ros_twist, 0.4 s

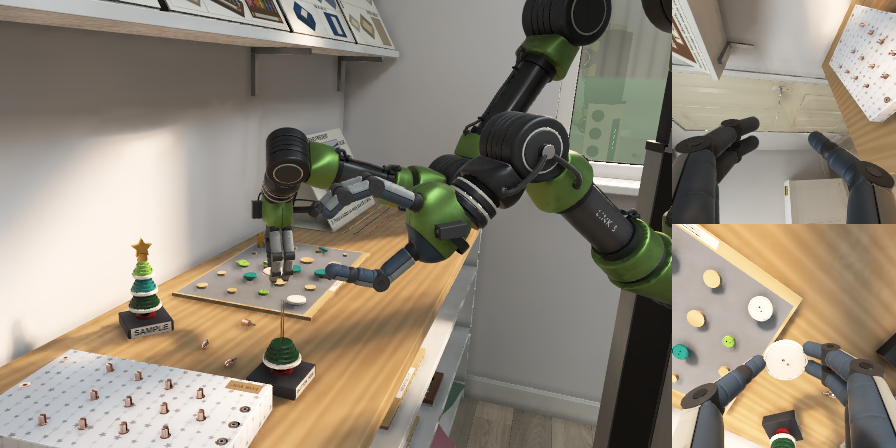R 613 -94 900, 0 -1 -100, -34 94 -1, 40, tips 0 -28 145, 12 28 146, -12 29 147. L 507 337 1092, 96 26 -13, -13 -3 -99, 53, tips 0 35 145, 12 -35 146, -12 -35 146. Base. Camera 512 907 1265, -1 -96 -26, -100 0 4

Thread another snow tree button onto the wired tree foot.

right_twist: {linear: {x: -0.011, y: 0.226, z: 0.081}, angular: {x: -0.02, y: -0.01, z: 0.20}}
right_gripper: {position: 0.025}
right_thumb: {thumb_x: 0.000, thumb_y: 0.000, thumb_z: 0.000}
right_index: {index_x: 0.000, index_y: 0.000, index_z: 0.000}
right_middle: {middle_x: 0.000, middle_y: 0.000, middle_z: 0.000}
left_twist: {linear: {x: 0.000, y: 0.001, z: 0.000}, angular: {x: 0.00, y: 0.00, z: 0.00}}
left_gripper: {position: 0.053}
left_thumb: {thumb_x: 0.000, thumb_y: 0.000, thumb_z: 0.000}
left_index: {index_x: 0.000, index_y: 0.000, index_z: 0.000}
left_middle: {middle_x: 0.000, middle_y: 0.000, middle_z: 0.000}
cmd_vel: {linear: {x: 0.000, y: 0.000}, angular: {z: 0.000}}
